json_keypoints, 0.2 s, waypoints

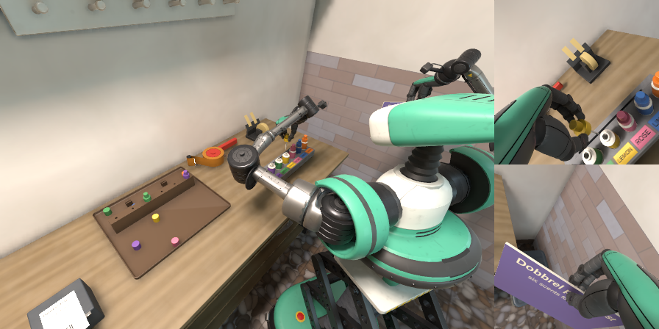R 395 -395 342, 0 0 -100, 94 -33 0, 0, tips 16 39 124, 25 52 125, 5 53 125, -10 43 56, -22 42 51. L 557 72 186, 2 -4 -100, -98 -22 -1, 17, tips 15 -30 124, 24 -64 125, 5 -62 125, -10 -42 56, -22 -41 51. Base. Camera -177 538 717, 72 -27 -63, -34 -94 2
{"right": {"points": [395.1, -394.8, 462.4, 385.9, -391.7, 342.3, 404.8, -398.4, 342.4], "thumb": [16.4, 39.1, 124.0], "index": [25.0, 52.0, 125.3], "middle": [5.1, 52.5, 125.1], "ring": [-10.1, 43.1, 55.9], "little": [-21.8, 41.6, 50.8]}, "left": {"points": [554.5, 76.7, 306.2, 539.1, 68.1, 186.1, 575.6, 76.4, 186.6], "thumb": [15.1, -30.2, 123.9], "index": [23.7, -63.7, 125.2], "middle": [5.2, -61.7, 125.1], "ring": [-9.8, -42.1, 56.4], "little": [-21.6, -40.9, 51.2]}, "base": [0.0, 0.0, 0.000]}

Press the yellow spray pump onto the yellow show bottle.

{"right": {"points": [394.7, -394.0, 462.6, 385.5, -390.9, 342.6, 404.3, -397.6, 342.7], "thumb": [20.0, 58.1, 116.1], "index": [21.5, 41.7, 120.8], "middle": [5.1, 44.8, 120.9], "ring": [-10.4, 42.5, 56.2], "little": [-21.5, 41.6, 50.8]}, "left": {"points": [554.4, 70.5, 289.9, 546.8, 62.9, 169.8, 568.9, 67.9, 170.2], "thumb": [17.1, -50.2, 117.3], "index": [21.9, -52.1, 121.4], "middle": [5.2, -51.5, 120.9], "ring": [-9.9, -42.4, 56.3], "little": [-21.3, -41.0, 51.1]}, "base": [0.0, -0.2, 0.000]}
